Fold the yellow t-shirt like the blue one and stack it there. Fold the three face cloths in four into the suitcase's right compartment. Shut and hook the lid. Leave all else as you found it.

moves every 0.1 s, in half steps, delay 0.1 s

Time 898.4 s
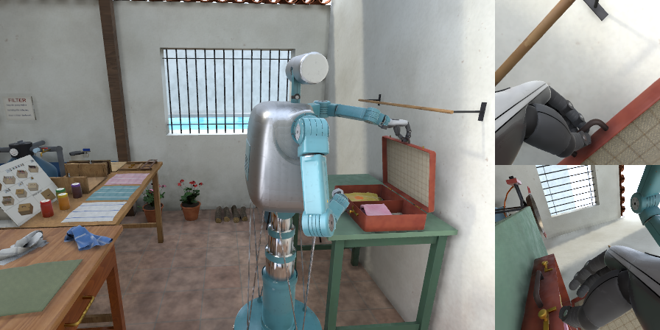C516 R613645573556566550493444582025t515527624i521567625m504567625e555616466 L697573612551586504414551493000t515460624i521448624m504449625e599540661

L442502491501500494500
L442504491501500496500e478504521
L444506491501500496500e480502519
L444506491501500496500e480506519
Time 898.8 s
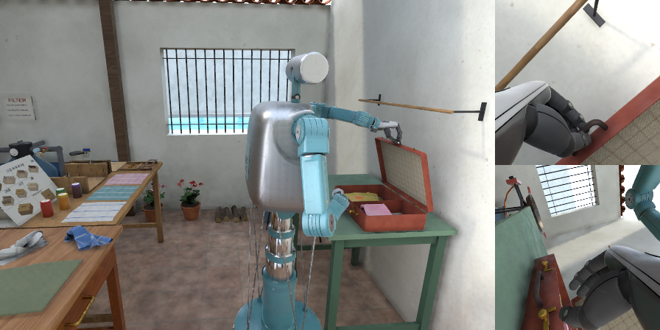C516 R613645573556566550493444582025t515527624i521567625m504567625e555616466 L685575612554584504416554493000t515461624i521448624m504449625e594543667

L444510491501500496500e480514517
L444512491499500494500e480512517
L444514491499500494500e483510512
L444518491501500496500e484514514
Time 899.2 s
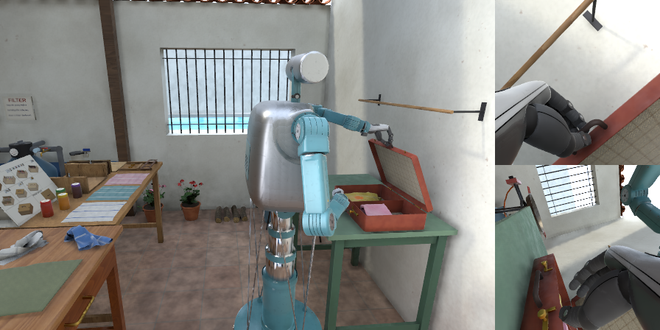C516 R613645573556566550493444582025t515527624i521567625m504567625e555615466 L674579611557582504419558493000t515461624i521448624m504449625e590545671

L451516492501500496500e487516508
L467510492e493510505
Le498498502
hold
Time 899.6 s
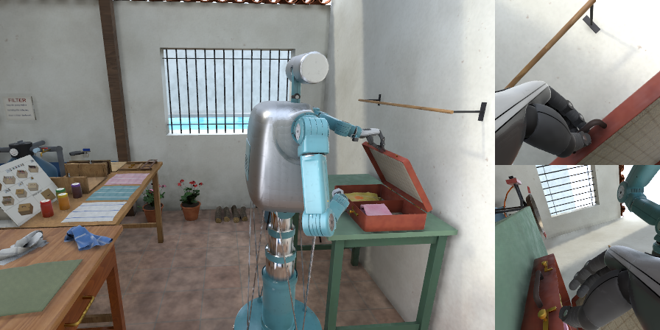C516 R613645573556566550493444583025t515527624i521567625m504567625e555615466 L666583610560580504420560493000t515461624i521448624m504449625e587548673

hold
hold
hold
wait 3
L477504493502502498500
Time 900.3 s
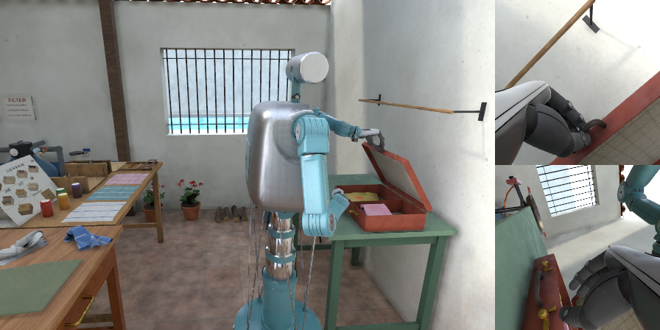C516 R613645573556566550493444583025t515527624i521567625m504567625e555616466 L665583610560580504420560493000t514461624i521448624m504449625e587548673

L458518489503502496500
L448526488503500494500
L450526488501500494500
L452526490501500496500
